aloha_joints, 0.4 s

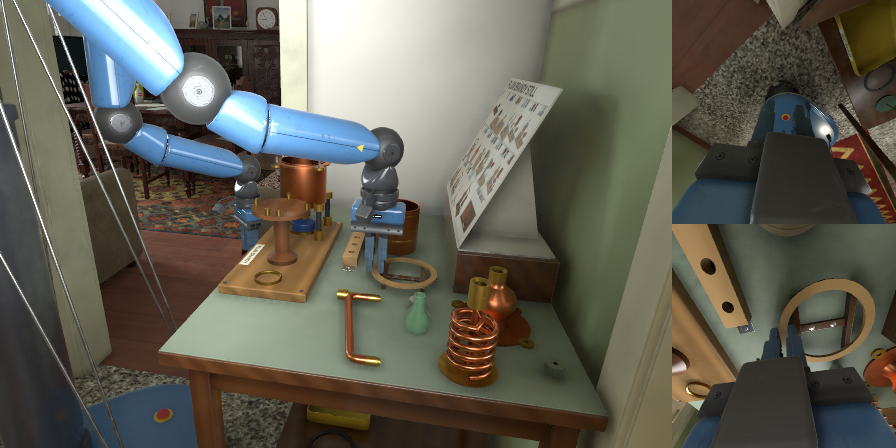R joints -19 36 42 0 -78 -57, 600 -40 805, 0 1 -100, 97 -25 0, 12. L joints 29 -10 81 0 -71 0, 308 344 673, 0 0 -100, 50 -87 0, 27. Torso joints 736. Base. Camera 473 -802 1176, 6 93 -35, 100 -6 2
[0.511, -0.174, 1.406, -0.001, -1.232, 0.008, 0.29, -0.324, 0.634, 0.729, 0.004, -1.358, -1.000, 0.12, 0.736, 0.000, 0.000, 0.000]

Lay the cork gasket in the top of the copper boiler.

[0.512, -0.175, 1.408, -0.001, -1.232, 0.007, 0.29, -0.324, 0.593, 0.858, 0.003, -1.428, -0.951, 0.09, 0.736, 0.000, 0.000, 0.000]
